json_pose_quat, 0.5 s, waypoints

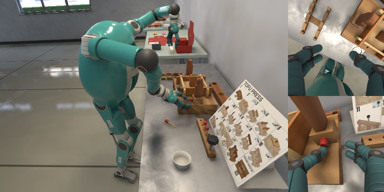R 487 -43 831, 78 39 -49, 32 -92 -22, 37, tips 0 -27 145, 12 27 147, -12 27 146. L 309 330 1068, 1 0 -100, 71 -70 0, 56, tips 0 37 146, 12 -36 147, -12 -36 146. Base. Camera 578 -968 1418, -32 80 -51, 94 35 -5
{"right": {"position": [0.487, -0.043, 0.831], "rotation": [0.176, -0.860, -0.091, -0.471], "gripper": 0.037, "thumb": [0.000, -0.027, 0.145], "index": [0.012, 0.027, 0.147], "middle": [-0.012, 0.027, 0.146]}, "left": {"position": [0.309, 0.330, 1.068], "rotation": [0.001, 0.922, 0.386, 0.003], "gripper": 0.056, "thumb": [0.000, 0.037, 0.146], "index": [0.012, -0.036, 0.147], "middle": [-0.012, -0.036, 0.146]}, "base": [0.000, 0.000, 0.000]}

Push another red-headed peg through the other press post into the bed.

{"right": {"position": [0.460, -0.067, 0.836], "rotation": [0.209, -0.866, 0.055, -0.452], "gripper": 0.036, "index": [0.012, 0.026, 0.146], "middle": [-0.012, 0.027, 0.147]}, "left": {"position": [0.310, 0.330, 1.068], "thumb": [0.000, 0.038, 0.146]}}
